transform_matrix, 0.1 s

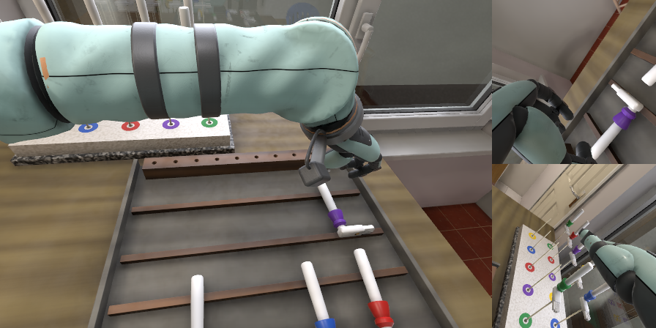R 645 -90 294, 12 21 -97, 47 85 24, 25, tips 46 87 63, 22 121 81, 3 129 86. L 502 -199 115, 19 0 -98, 0 100 0, 19, tips 14 -18 90, 14 -61 91, 6 -36 62. Base. Head -9 23. Camera 289 -15 376, 69 -14 -71, -14 -99 6
right matrix: -0.877 0.466 0.116 0.645 0.480 0.852 0.211 -0.090 -0.001 0.241 -0.971 0.294; gripper: 0.025; thumb: 0.046 0.087 0.063; index: 0.022 0.121 0.081; middle: 0.003 0.129 0.086
left matrix: -0.982 0.001 0.189 0.502 0.002 1.000 0.004 -0.199 -0.189 0.005 -0.982 0.115; gripper: 0.019; thumb: 0.014 -0.018 0.090; index: 0.014 -0.061 0.091; middle: 0.006 -0.036 0.062
base: 0.000 0.000 0.000
head: -0.150 0.398

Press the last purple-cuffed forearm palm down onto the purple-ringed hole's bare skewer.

right matrix: -0.877 0.466 0.116 0.646 0.480 0.852 0.210 -0.090 -0.001 0.240 -0.971 0.294; thumb: 0.047 0.087 0.063; index: 0.022 0.121 0.082; middle: 0.003 0.128 0.087
left matrix: -0.998 -0.007 0.055 0.486 -0.007 1.000 -0.001 -0.222 -0.055 -0.002 -0.998 0.088; index: 0.014 -0.061 0.092; middle: 0.006 -0.037 0.062
